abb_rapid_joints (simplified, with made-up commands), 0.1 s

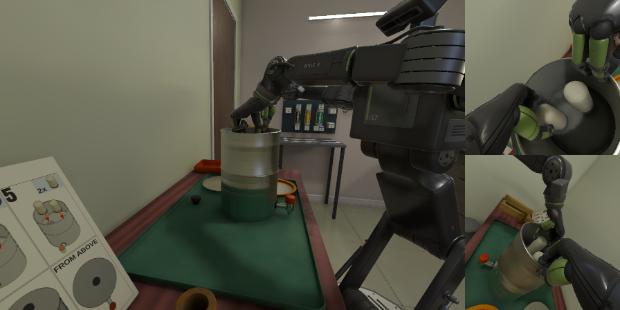R joints 115 76 -110 128 83 -39 17, 437 -198 280, 20 16 -97, 73 63 26, 0, tips 14 41 124, 22 53 126, 5 54 125, -10 43 56, -22 42 51. L joints 94 9 -88 78 76 -61 29, 541 -106 252, 0 0 -100, -71 70 0, 27, tips 16 -17 124, 15 -75 125, 7 -43 69, -10 -40 61, -21 -40 55. Torso joints 469. Base. Camera 766 503 359, -28 -93 -23, -96 28 1
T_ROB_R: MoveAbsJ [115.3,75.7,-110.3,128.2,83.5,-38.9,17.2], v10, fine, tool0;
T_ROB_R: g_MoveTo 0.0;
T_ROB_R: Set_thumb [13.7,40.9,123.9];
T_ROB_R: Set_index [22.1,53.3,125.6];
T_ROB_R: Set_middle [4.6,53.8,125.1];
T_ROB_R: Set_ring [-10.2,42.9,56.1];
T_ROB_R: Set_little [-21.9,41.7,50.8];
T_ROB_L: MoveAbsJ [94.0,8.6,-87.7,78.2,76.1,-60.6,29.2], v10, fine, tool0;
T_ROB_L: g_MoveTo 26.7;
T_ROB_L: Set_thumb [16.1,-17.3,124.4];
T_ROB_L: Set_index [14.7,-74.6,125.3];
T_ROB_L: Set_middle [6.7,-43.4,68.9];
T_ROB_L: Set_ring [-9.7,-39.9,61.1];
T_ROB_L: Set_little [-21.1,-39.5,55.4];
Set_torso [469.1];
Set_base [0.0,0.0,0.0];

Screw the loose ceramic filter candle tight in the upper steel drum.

T_ROB_R: MoveAbsJ [115.2,75.7,-110.3,128.2,83.5,-38.8,17.1], v20, fine, tool0;
T_ROB_R: g_MoveTo 0.2;
T_ROB_R: Set_thumb [16.6,64.7,112.9];
T_ROB_R: Set_index [19.6,36.6,117.8];
T_ROB_R: Set_middle [5.0,41.1,118.1];
T_ROB_R: Set_ring [-10.5,42.4,55.8];
T_ROB_R: Set_little [-21.5,41.7,50.7];
T_ROB_L: MoveAbsJ [90.1,8.3,-82.1,70.9,89.3,-60.3,-2.6], v300, fine, tool0;
T_ROB_L: g_MoveTo 11.6;
T_ROB_L: Set_thumb [15.1,-28.3,122.4];
T_ROB_L: Set_index [16.7,-62.7,123.3];
T_ROB_L: Set_middle [6.7,-43.4,65.9];
T_ROB_L: Set_ring [-9.7,-39.9,59.0];
T_ROB_L: Set_little [-21.0,-40.0,53.4];
